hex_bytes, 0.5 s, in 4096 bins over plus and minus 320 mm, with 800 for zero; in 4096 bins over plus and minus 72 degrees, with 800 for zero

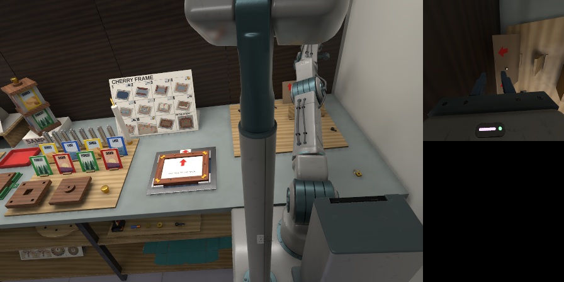R 375 619 1214, 0 88 48, 0 48 -88, 33. Base. Camera 768, -8 63 77, 99 13 0

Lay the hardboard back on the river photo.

7FE83C882800800800B3B800800800
